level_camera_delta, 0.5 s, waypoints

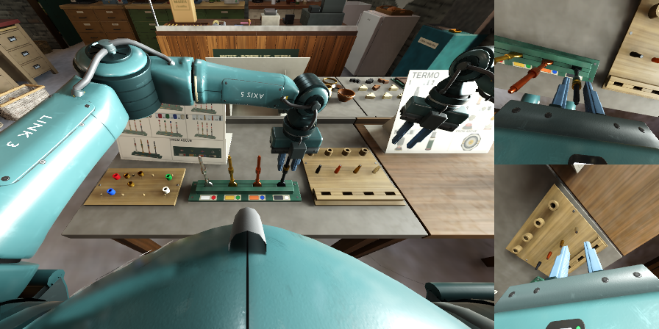R 468 333 370, 0 100 0, 86 0 -50, 28. L 113 361 299, 0 100 0, 100 0 0, 28. Base. Head 0 50. Camera 493, 0 77 64, 100 0 0

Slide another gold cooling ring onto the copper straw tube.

R501500500 L500470500500502500503 B500500500
